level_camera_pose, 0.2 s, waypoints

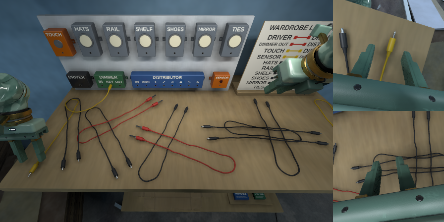R 313 262 350, -1 86 51, 100 1 0, 26. L -415 429 226, 3 90 -44, -100 0 -5, 46. Base. Head 0 45. Camera 469, 0 71 71, 100 0 0
R578566337499586551600501500026 L396607306503590456400500495046 B500500500 E500500

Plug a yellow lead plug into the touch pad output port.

L396609306497588452400499505046
